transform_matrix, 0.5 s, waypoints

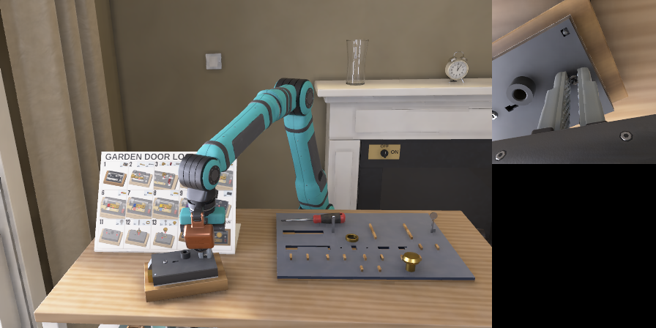R 758 -334 76, -1 0 -100, -6 100 0, 10. Camera 1788 -126 681, -94 -9 -33, -8 100 -3
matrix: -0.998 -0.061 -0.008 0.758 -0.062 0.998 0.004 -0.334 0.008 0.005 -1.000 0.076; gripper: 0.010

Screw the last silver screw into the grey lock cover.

matrix: -0.405 0.914 -0.007 0.758 0.914 0.405 0.001 -0.335 0.004 -0.006 -1.000 0.076; gripper: 0.000
